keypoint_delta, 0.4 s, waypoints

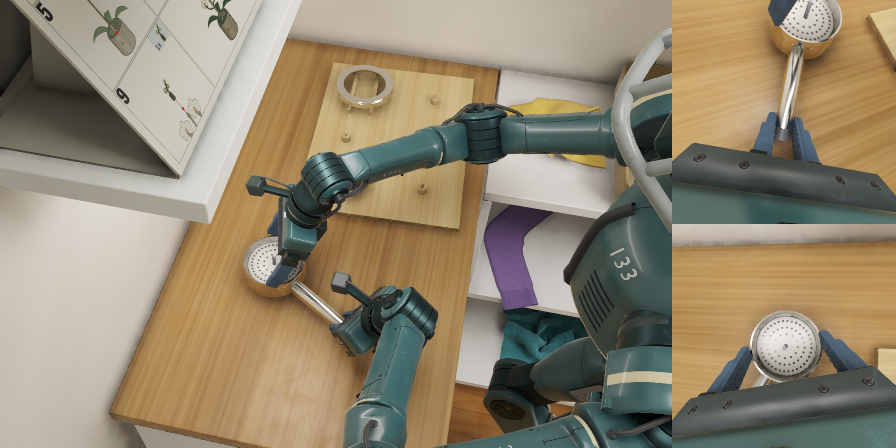R -104 1019 713, -43 90 -2, -4 0 100, 95. L 11 1056 602, -42 81 40, 69 0 73, 22. Base. Camera 1077, 0 80 61, 100 0 0

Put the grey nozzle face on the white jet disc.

R501483502500500500501500500 L500500500485500484515500516 B500500500
